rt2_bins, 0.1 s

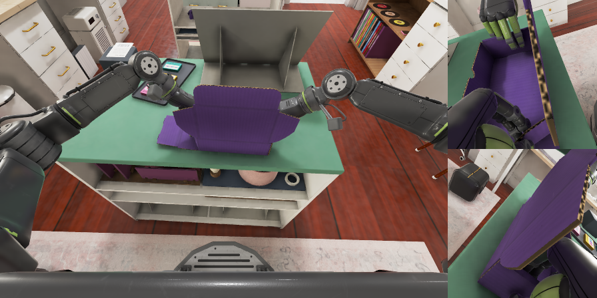R 466 -136 767, 2 13 -99, 8 99 13, 7, tips 16 35 123, 23 56 125, 6 57 124, -10 40 61, -22 39 57. L 478 92 766, -29 3 -96, -23 97 10, 0, tips 16 -40 124, 24 -53 125, 6 -51 125, -10 -43 55, -22 -42 51. Base. Head 0 55. Camera 93 -1 1227, 57 0 -82, 0 -100 0

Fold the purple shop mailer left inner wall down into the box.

0 128 128 128 128 128 128 255 129 130 127 127 126 128 128 127 127 129 128 126 128 128 128 128 128 128 128 128 128 255 128 128 128 128 128 128 128 128 128 128 128 128 128 128 128 128 128 128 128 128
